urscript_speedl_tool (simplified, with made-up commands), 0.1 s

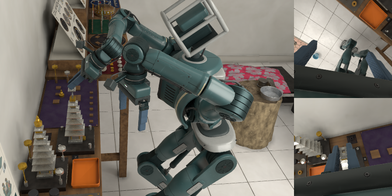R -241 647 1056, -71 70 -9, -13 0 99, 17. L -11 586 795, -2 100 -3, -50 2 87, 110. Base. Camera 923, 3 55 84, 100 -6 0

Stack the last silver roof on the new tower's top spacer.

right: speedl(in_tool([-0.002, -0.005, -0.002, 0.00, 0.00, 0.00]), a=5)
right: rq_move(255)
left: speedl(in_tool([0.000, 0.000, 0.000, 0.00, 0.00, 0.00]), a=5)
left: rq_move(0)
set_base([0.000, 0.000, 0.00])
